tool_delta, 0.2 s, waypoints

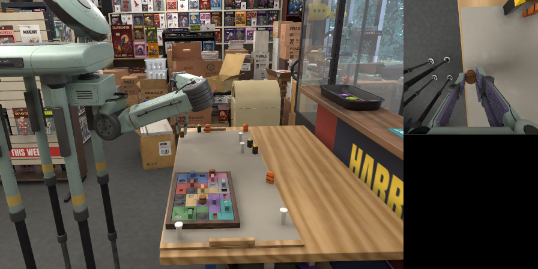R -107 483 1407, 0 100 0, 100 0 -4, 21. Base. Camera 550, -1 34 94, 100 2 0

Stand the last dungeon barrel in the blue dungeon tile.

R452505474500500519489 B500500500
